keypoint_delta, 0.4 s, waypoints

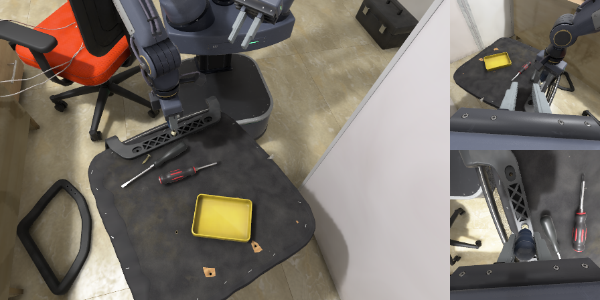R -117 643 480, 0 100 0, 36 0 -93, 30. L 59 438 576, -44 57 -69, -85 0 53, 26. Camera 1275, 5 86 51, 100 -6 0

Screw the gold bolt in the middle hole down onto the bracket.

R500503500528499470471499530 L500500500500500500500500500
